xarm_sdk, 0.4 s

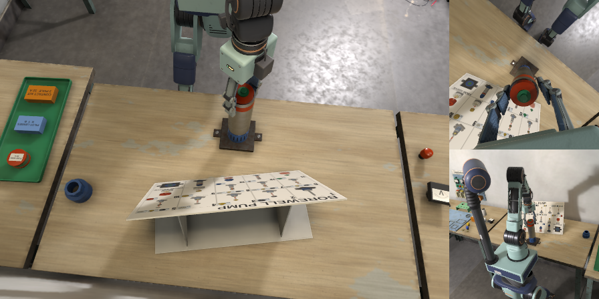R 409 102 199, 0 0 -100, -79 61 0, 67. Base. Camera 799 93 784, -40 -3 -92, -10 99 1
arm.set_servo_cartesian([409.1, 101.9, 199.0, -179.9, -0.3, -127.9])
arm.set_gripper_position(412)
base.move(0.0, 0.0, 0.0)

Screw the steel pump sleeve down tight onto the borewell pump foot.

arm.set_servo_cartesian([409.0, 101.3, 198.9, -180.3, -0.2, -127.8])
arm.set_gripper_position(444)
base.move(-0.1, 0.0, 0.0)
